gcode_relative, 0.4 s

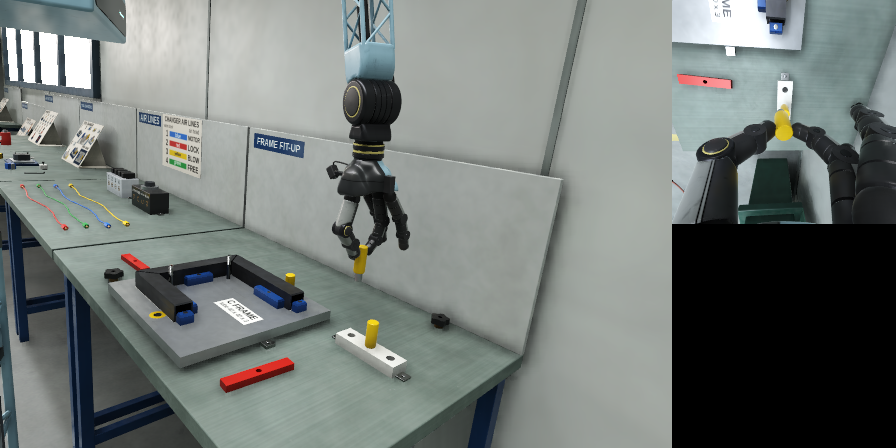R 621 -2 232, 7 2 -100, 91 41 7, 17, tips 0 -22 175, 30 95 176, 0 19 176, -30 95 176. Camera 277 -773 481, 34 91 -24, 94 -32 10

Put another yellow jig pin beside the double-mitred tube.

G91 G1 X-57.0 Y78.2 Z29.8 A0.0 B0.0 C0.0 S2.9
